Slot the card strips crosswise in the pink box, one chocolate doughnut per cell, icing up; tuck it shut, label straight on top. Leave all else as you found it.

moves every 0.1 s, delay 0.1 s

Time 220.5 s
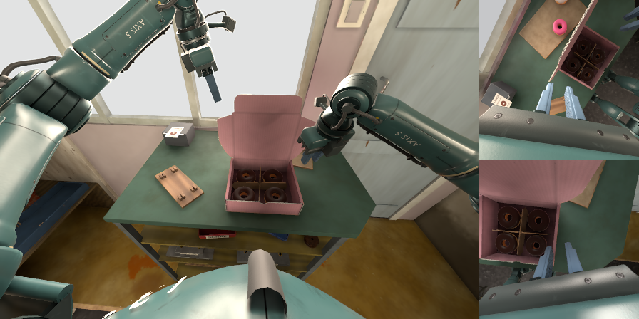C541 R553575342499596529595492529024e611552286 L486542366522597513522508403024e423526315 E506541

R504478516499481496500e497478505 L501522512496513512500e525492504
R504480515499481496500 L502519510496513511500e528494505
R503481515499481495500 L503517508496512511500
R503483516498481495500 L503513506496509509500
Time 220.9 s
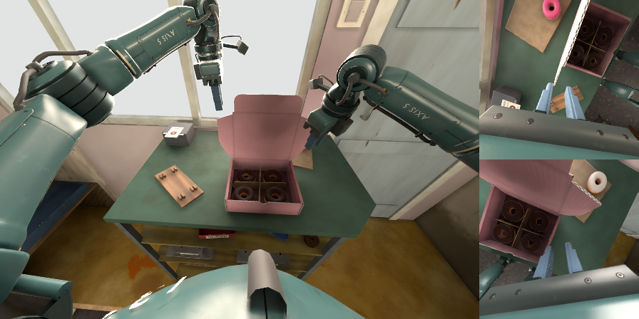C541 R555565349498596528581485557024e609542290 L487551371505600502500502400024e437522317 E506541

R503484516497481495500e491483508 L502508504498506506500e514499500
R503486515497481495500e491479506 Le507499501
R503486515497481496500e490481507 L500501500500501501500
R503489515495481496500 L500500500
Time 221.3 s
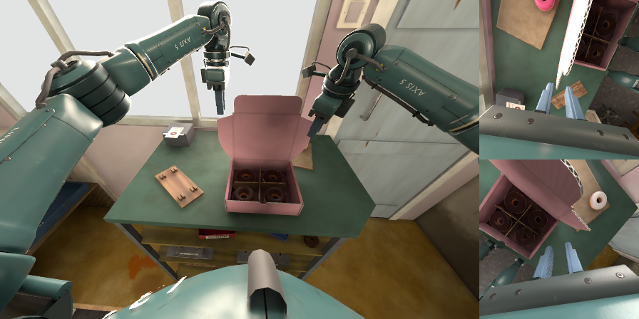C541 R556559356497597523561484577024e605535293 L487554372500600500494500400024e441522317 E506541

R503490516495481496500
R502492516495482496500e483483509
R503492516494482496500e482481507
R503493516494482497500
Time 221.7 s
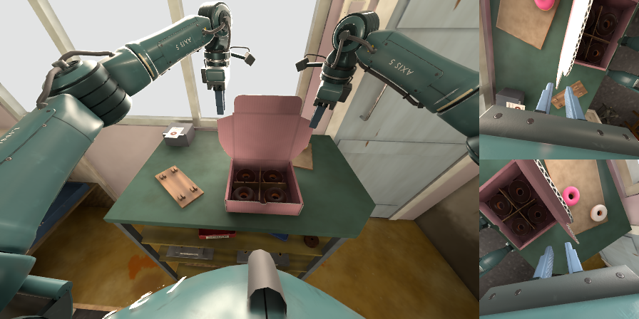C541 R557556361498599516541487590024e599531296 L487554372500600500494500400024e441522317 E506541

R503496515493482497500
R503497515492482497500
R503498514493483498500
R502498511495487499500
